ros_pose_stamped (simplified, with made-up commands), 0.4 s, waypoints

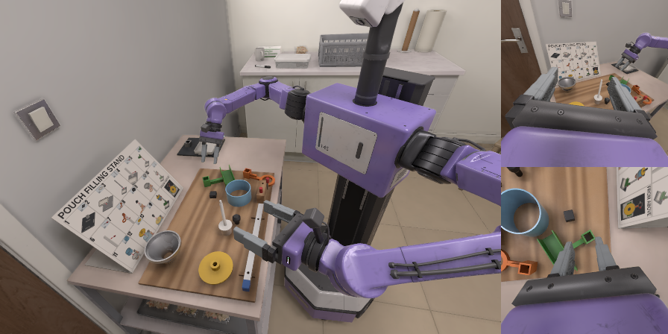R 410 -417 124, 45 26 -85, 73 -66 18, 40. L 546 80 306, 27 -96 -7, -96 -26 -14, 94. Base. Camera 733 351 710, -45 -65 -62, -79 61 -6
right_pose: {position: {x: 0.4100, y: -0.4166, z: 0.1245}, orientation: {x: -0.871, y: -0.411, z: -0.270, w: 0.022}}
right_gripper: {position: 0.0400}
left_pose: {position: {x: 0.5457, y: 0.0804, z: 0.3063}, orientation: {x: 0.551, y: -0.481, z: 0.571, w: 0.373}}
left_gripper: {position: 0.0940}
base: {forward: 0.0000, left: 0.0000, turn_left: 0.000}

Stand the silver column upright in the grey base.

right_pose: {position: {x: 0.4336, y: -0.3341, z: 0.1270}, orientation: {x: -0.729, y: -0.608, z: -0.315, w: -0.003}}
left_pose: {position: {x: 0.5456, y: 0.0804, z: 0.3063}, orientation: {x: 0.551, y: -0.481, z: 0.571, w: 0.373}}
